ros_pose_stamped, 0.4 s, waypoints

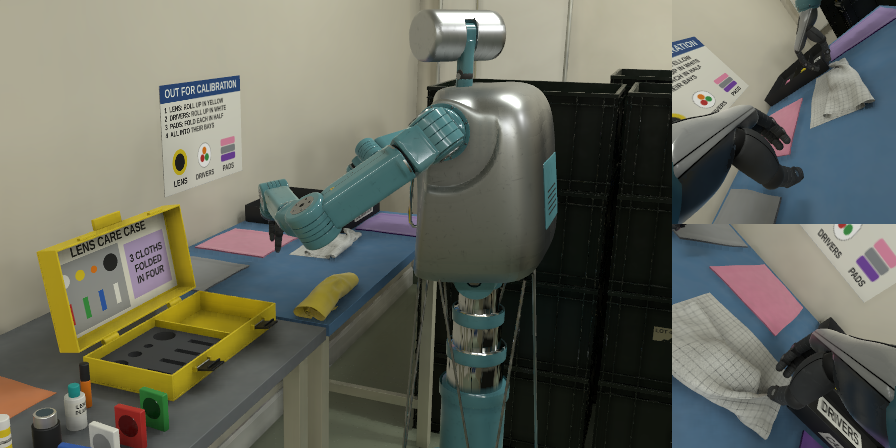R 485 -266 878, -8 -1 -100, 99 7 -8, 24, tips 15 27 124, 21 67 125, 4 67 125. L 531 40 887, 13 -22 -97, -51 82 -26, 40, tips 15 -19 124, 21 -74 125, 4 -74 125. Base. Camera -378 1782 1462, 38 -89 -26, -92 -39 1
right_pose: {position: {x: 0.4853, y: -0.2656, z: 0.8782}, orientation: {x: -0.680, y: -0.733, z: 0.029, w: 0.026}}
right_gripper: {position: 0.0243}
right_thumb: {thumb_x: 0.0145, thumb_y: 0.0272, thumb_z: 0.1242}
right_index: {index_x: 0.0211, index_y: 0.0666, index_z: 0.1250}
right_middle: {middle_x: 0.0042, middle_y: 0.0665, middle_z: 0.1248}
left_pose: {position: {x: 0.5305, y: 0.0395, z: 0.8873}, orientation: {x: -0.271, y: 0.954, z: -0.125, w: 0.034}}
left_gripper: {position: 0.0400}
left_thumb: {thumb_x: 0.0148, thumb_y: -0.0191, thumb_z: 0.1242}
left_index: {index_x: 0.0211, index_y: -0.0741, index_z: 0.1252}
left_middle: {middle_x: 0.0042, middle_y: -0.0741, middle_z: 0.1250}
base: {forward: 0.0000, left: 0.0000, turn_left: 0.000}

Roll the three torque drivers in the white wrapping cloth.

right_pose: {position: {x: 0.4598, y: -0.2434, z: 0.8803}, orientation: {x: -0.698, y: -0.716, z: -0.019, w: -0.017}}
right_gripper: {position: 0.0339}
right_thumb: {thumb_x: 0.0153, thumb_y: 0.0220, thumb_z: 0.1242}
right_index: {index_x: 0.0212, index_y: 0.0719, index_z: 0.1250}
right_middle: {middle_x: 0.0042, middle_y: 0.0721, middle_z: 0.1248}
left_pose: {position: {x: 0.5305, y: 0.0395, z: 0.8874}, orientation: {x: -0.271, y: 0.954, z: -0.125, w: 0.035}}
left_thumb: {thumb_x: 0.0149, thumb_y: -0.0189, thumb_z: 0.1242}
left_middle: {middle_x: 0.0042, middle_y: -0.0742, middle_z: 0.1250}
base: {forward: -0.0003, left: -0.0001, turn_left: 0.000}
